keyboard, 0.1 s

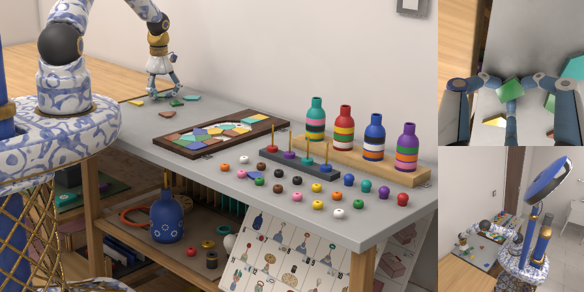R -198 705 2246, -1 100 1, 52 1 -85, 37, tips 0 -26 133, 23 13 133, -23 14 132. Base. Camera 708, 0 36 93, 100 0 0

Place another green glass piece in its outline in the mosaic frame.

> r5 x15
